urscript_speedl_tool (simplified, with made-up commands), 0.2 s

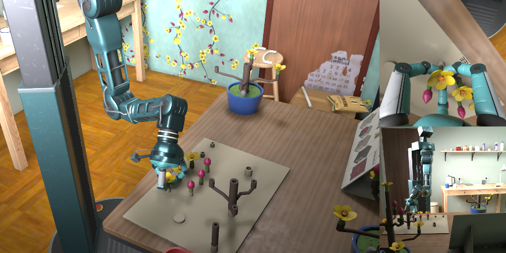R -65 791 879, 0 100 0, 27 0 96, 7, tips 0 -14 135, 9 5 136, -9 5 136. Base. Camera 824, 0 55 83, 100 0 0

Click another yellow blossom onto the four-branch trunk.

speedl(in_tool([-0.002, 0.001, -0.104, 0.00, 0.00, -0.02]), a=5)
rq_move(255)
set_thumb([0.000, 0.000, 0.000])
set_index([0.000, 0.000, 0.000])
set_middle([0.000, 0.000, 0.000])
set_base([0.000, 0.000, 0.00])
